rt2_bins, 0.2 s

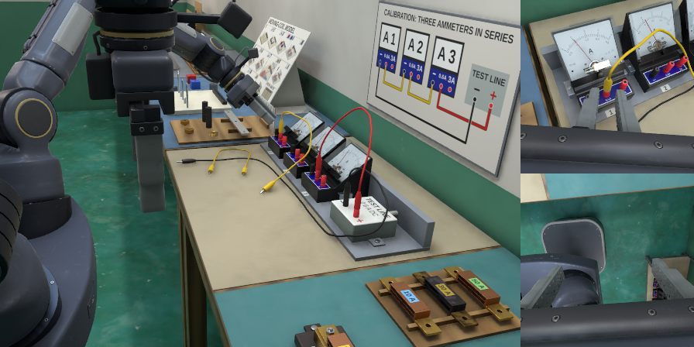R 259 -281 283, 0 0 -100, 0 -100 0, 110. L 616 420 100, 66 -35 -67, -47 -88 0, 20. Base. Camera 234 -734 479, 27 87 -40, 96 -28 3

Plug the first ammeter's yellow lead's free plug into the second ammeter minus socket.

0 128 128 128 128 128 128 0 111 137 151 129 140 135 210 128 128 128
